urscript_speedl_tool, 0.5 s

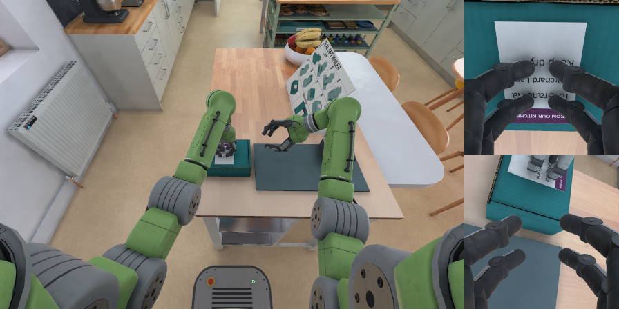R 140 560 461, -69 71 17, -16 -38 91, 33, tips 18 -25 147, 18 24 147, -18 25 147, -18 -25 146. L -34 644 471, 0 100 3, -100 0 1, 12, tips 19 14 146, 18 -14 146, -18 -15 146, -18 15 146. Base. Head 0 55. Camera 733, 0 82 57, 100 0 0

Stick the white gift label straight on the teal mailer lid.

speedl(in_tool([-0.003, 0.002, 0.002, 0.00, 0.00, 0.00]), a=5) # right
rq_move(188) # right
set_thumb([0.000, 0.000, 0.000]) # right
set_index([0.000, 0.000, 0.000]) # right
set_middle([0.000, 0.000, 0.000]) # right
set_ring([0.000, 0.000, 0.000]) # right
speedl(in_tool([0.051, -0.001, -0.022, 0.00, 0.00, 0.00]), a=5) # left
rq_move(229) # left
set_thumb([-0.002, 0.002, -0.001]) # left
set_index([0.000, 0.000, 0.000]) # left
set_middle([0.000, 0.000, 0.000]) # left
set_ring([0.000, 0.000, 0.000]) # left
set_base([0.000, 0.000, 0.000])
set_head([0.00, 0.00])
